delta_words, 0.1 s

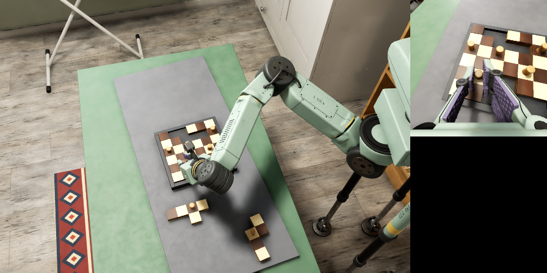R -72 1094 637, -37 70 61, 85 0 52, 15. Base. Camera 1163, -1 83 55, 100 1 0

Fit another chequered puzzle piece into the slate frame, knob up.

R near 1 tipaway 0 open 10
